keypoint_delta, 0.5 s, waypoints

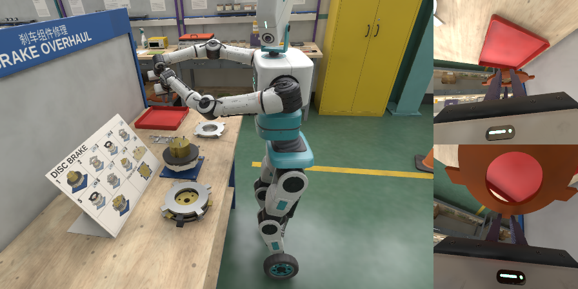R -384 528 1503, -22 79 57, -93 1 -37, 24. L -314 528 1323, -26 69 67, -93 0 -36, 24. Base. Camera 707, -3 54 84, 100 6 0

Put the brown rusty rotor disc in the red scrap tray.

R491606511473498492518498508 L494606513518497509474498492 B500500500
